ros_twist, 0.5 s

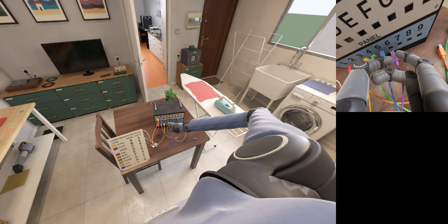R 749 -503 821, 65 -29 -70, -66 -68 -33, 0, tips 0 -8 167, 15 18 178, -15 -25 119. Base. Camera 125 -54 1737, 61 -39 -69, -54 -84 0

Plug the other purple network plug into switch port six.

twist: {linear: {x: 0.012, y: -0.005, z: -0.001}, angular: {x: 0.11, y: 0.05, z: 0.03}}
gripper: {position: 0.000}
thumb: {thumb_x: 0.000, thumb_y: 0.000, thumb_z: 0.000}
index: {index_x: 0.000, index_y: 0.000, index_z: 0.000}
middle: {middle_x: 0.000, middle_y: 0.000, middle_z: 0.000}
cmd_vel: {linear: {x: 0.000, y: 0.000}, angular: {z: 0.000}}
